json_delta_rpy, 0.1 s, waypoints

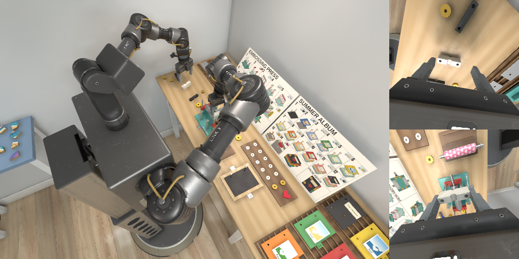R 494 79 207, -1 0 -100, -99 12 1, 69. L 543 507 80, 0 0 -100, 98 19 0, 86. Base. Camera 67 -413 1027, 27 47 -84, 84 -54 -4

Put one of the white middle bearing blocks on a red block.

{"right": {"position": {"x": 5.9, "y": 12.9, "z": -12.0}, "rotation": {"roll": 0.2, "pitch": -0.3, "yaw": -0.2}, "grip": 0.54}, "left": {"position": {"x": 0.1, "y": -0.3, "z": -0.5}}, "base": {"forward": 0.0, "left": 0.0, "turn_left": 0.1}}
